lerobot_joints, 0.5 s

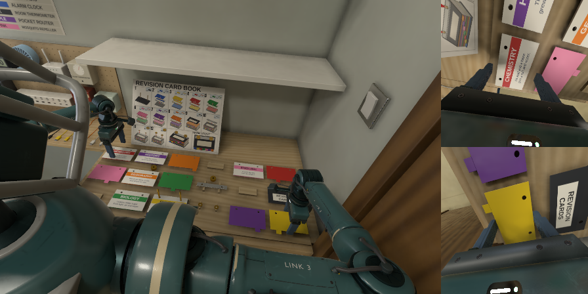R joints 74 96 -89 102 -92 75 -82, 330 -526 35, 0 0 -100, 100 -3 0, 75. L joints 80 27 -82 67 -99 89 -53, 577 180 57, 0 -1 -100, -100 2 0, 88. Torso joints 345. Base. Camera -96 -286 700, 76 3 -65, 9 -99 6
{"right_j1.pos": 74.0, "right_j2.pos": 95.5, "right_j3.pos": -89.4, "right_j4.pos": 102.0, "right_j5.pos": -91.6, "right_j6.pos": 74.8, "right_j7.pos": -81.6, "right_grip.pos": 68, "left_j1.pos": 79.9, "left_j2.pos": 27.4, "left_j3.pos": -82.2, "left_j4.pos": 66.5, "left_j5.pos": -99.0, "left_j6.pos": 89.0, "left_j7.pos": -52.7, "left_grip.pos": 80, "t1.pos": 344.6, "forward.pos": 0.0, "left.pos": 0.0, "turn_left.pos": 0.0}

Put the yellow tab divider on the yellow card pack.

{"right_j1.pos": 75.5, "right_j2.pos": 91.8, "right_j3.pos": -82.3, "right_j4.pos": 118.1, "right_j5.pos": -92.7, "right_j6.pos": 83.8, "right_j7.pos": -61.7, "right_grip.pos": 63, "left_j1.pos": 79.9, "left_j2.pos": 27.4, "left_j3.pos": -82.2, "left_j4.pos": 66.5, "left_j5.pos": -99.0, "left_j6.pos": 89.0, "left_j7.pos": -52.7, "left_grip.pos": 80, "t1.pos": 344.6, "forward.pos": -0.2, "left.pos": -0.2, "turn_left.pos": 0.0}
